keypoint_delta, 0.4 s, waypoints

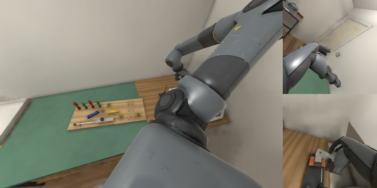R 294 449 544, 4 99 17, 99 -2 -13, 7, tips 17 29 108, 25 60 109, 6 45 63, -14 42 57. L -516 130 -71, -25 2 97, 96 -11 26, 96, tips 17 13 122, 29 -106 123, 6 -107 125, -18 -107 121. Base. Head -57 48. Camera 1477, 0 74 67, 100 0 0

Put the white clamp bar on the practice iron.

R544544531495503458482504465t502507496i500495498m500500500r500500500 L500500500 E501500
